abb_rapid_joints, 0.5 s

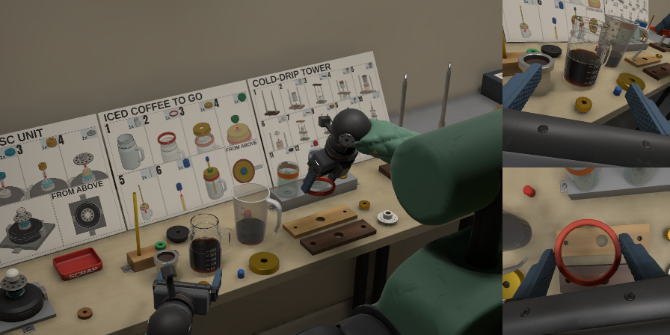R joints 56 49 -50 106 -125 85 36, 853 -301 936, 45 6 -89, 14 -99 0, 78. L joints 13 34 -27 121 -146 27 5, 744 102 884, 77 -63 -8, -63 -77 0, 103. Torso joints 633. Base. Camera -573 736 1979, 75 -44 -50, -51 -86 1
T_ROB_R: MoveAbsJ [55.9,49.4,-50.4,105.9,-124.8,85.5,36.4], vmax, fine, tool0;
T_ROB_R: g_MoveTo 77.5;
T_ROB_L: MoveAbsJ [13.3,34.1,-27.4,121.2,-145.9,26.6,4.7], vmax, fine, tool0;
T_ROB_L: g_MoveTo 103.5;
Set_torso [632.8];
Set_base [0.0,0.0,0.0];

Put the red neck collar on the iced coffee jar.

T_ROB_R: MoveAbsJ [60.0,40.3,-53.0,106.5,-125.5,89.7,37.6], vmax, fine, tool0;
T_ROB_R: g_MoveTo 67.6;
